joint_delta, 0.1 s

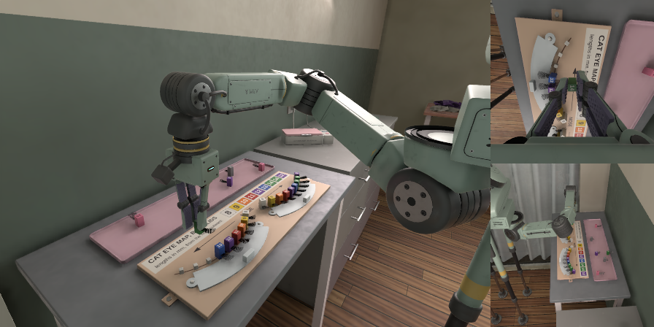R joints 31 110 -78 114 -67 92 -10, 593 211 85, 1 0 -100, 100 10 1, 14. Torso joints 556. Base. Camera 243 509 391, 56 -74 -38, -79 -61 1

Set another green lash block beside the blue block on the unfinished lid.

R482493502535503493713494 T501 B500500500
